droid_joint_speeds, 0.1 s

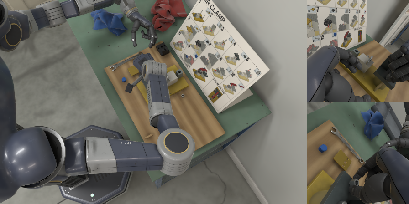R joints 20 81 -109 84 99 -33 -45, 464 53 120, 21 2 -98, -12 99 0, 1, tips 15 36 125, 16 61 126, 6 43 74, -10 41 66, -21 39 59. L joints 45 52 -66 44 116 -83 -28, 517 174 139, -49 -74 -46, -83 56 0, 51, tips 15 -14 124, 23 -79 125, 7 -80 126, -10 -40 65, -21 -39 59. Torso joints 695. Base. Camera 267 -411 1049, 16 33 -93, 88 -48 -2

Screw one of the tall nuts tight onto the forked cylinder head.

[-0.28, 0.73, -0.65, 0.34, -0.82, 0.67, 2.21, 1.00, 0.007, 0.050, -0.010, 0.009, -0.053, -0.021, 0.000, 0.000, 0.000, 0.000, 0.000, 0.000, 0.010, 0.000, -0.010, 0.06, 0.03, 0.00, 0.15, 0.00, 0.00, 0.14, 0.48, 0.000, 0.000, 0.000, 0.000, 0.000, 0.000, 0.000, 0.000, 0.000, 0.000, 0.000, 0.000, 0.000, 0.000, 0.000, -0.046, 0.000, 0.000, 0.00]
